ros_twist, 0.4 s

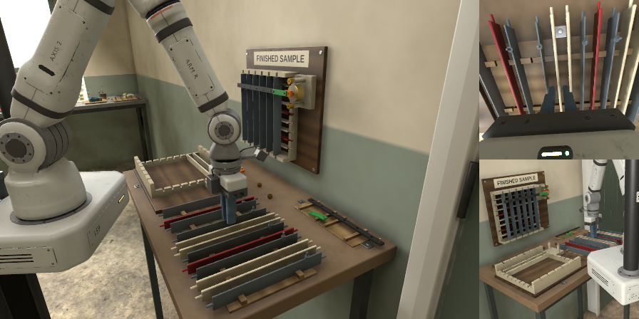R 470 1 49, 0 1 -100, 44 -90 -1, 15. Base. Camera 493 -622 423, 1 94 -34, 100 -2 -3

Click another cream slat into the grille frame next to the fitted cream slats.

twist: {linear: {x: 0.000, y: -0.001, z: -0.013}, angular: {x: 0.00, y: 0.00, z: 0.00}}
gripper: {position: 0.015}
cmd_vel: {linear: {x: 0.000, y: 0.000}, angular: {z: 0.000}}
